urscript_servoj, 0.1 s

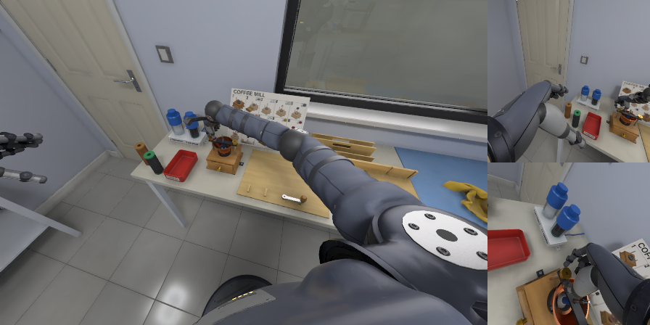R joints 69 17 -67 54 42 -61 39, 746 -138 157, -1 -1 -100, 100 -1 -1, 15, tips 7 26 124, 24 69 125, 6 44 75, -10 41 67, -21 39 60. L joints 21 55 9 115 79 -62 39, 541 296 401, 28 -70 -65, -95 -12 -28, 96, tips 15 12 123, 21 -106 124, 4 -106 125, -13 -107 122, -28 -104 102. Torso joints 783. Base. Head -24 49. Camera 122 -31 671, 60 -27 -75, -41 -91 0
servoj([1.2049, 0.2962, -1.1696, 0.9479, 0.7276, -1.0727, 0.6843]) # right
rq_move(216) # right
set_thumb([0.007, 0.026, 0.124]) # right
set_index([0.024, 0.069, 0.125]) # right
set_middle([0.006, 0.044, 0.075]) # right
set_ring([-0.010, 0.041, 0.067]) # right
set_little([-0.021, 0.039, 0.060]) # right
servoj([0.3617, 0.9535, 0.1515, 2.0004, 1.3788, -1.0799, 0.6777]) # left
rq_move(0) # left
set_thumb([0.015, 0.012, 0.123]) # left
set_index([0.021, -0.106, 0.124]) # left
set_middle([0.004, -0.106, 0.125]) # left
set_ring([-0.013, -0.107, 0.122]) # left
set_little([-0.028, -0.104, 0.102]) # left
set_torso([0.783])
set_base([0.000, 0.000, 0.0000])
set_head([-0.4176, 0.8534])

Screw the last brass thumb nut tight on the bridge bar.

servoj([1.2055, 0.2951, -1.1696, 0.9462, 0.7274, -1.0726, 0.6843]) # right
rq_move(247) # right
set_thumb([-0.001, 0.035, 0.124]) # right
set_index([0.032, 0.061, 0.125]) # right
set_middle([0.006, 0.044, 0.074]) # right
set_ring([-0.010, 0.041, 0.066]) # right
servoj([0.3611, 0.9534, 0.1520, 1.9990, 1.3798, -1.0798, 0.6761]) # left
